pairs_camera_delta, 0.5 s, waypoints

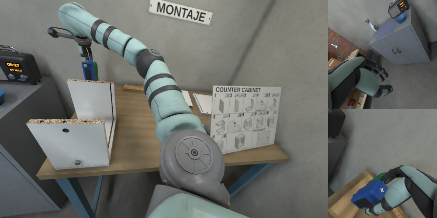R -350 -213 584, -17 79 59, -26 -61 75, 66, tips 13 0 105, 18 78 105, 3 79 105. L -427 233 -184, -17 79 59, 80 46 -39, 18, tips 13 -24 104, 20 -54 105, 5 -54 105. Base. Head -70 33. Camera 453, 17 -79 -59

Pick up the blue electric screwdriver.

R: position x=-8 y=+38 z=+28 rotation rx=-0.1 ry=+0.2 rz=+0.2 grip=-1 thumb thumb_x=+0 thumb_y=+0 thumb_z=+0 index index_x=+0 index_y=+0 index_z=+0 middle middle_x=+0 middle_y=+0 middle_z=+0 | L: position x=+0 y=+0 z=+0 grip=-1 thumb thumb_x=+0 thumb_y=+0 thumb_z=+0 index index_x=+0 index_y=+0 index_z=+0 middle middle_x=+0 middle_y=+0 middle_z=+0 | base forward=+0 left=+0 turn_left=+0.0
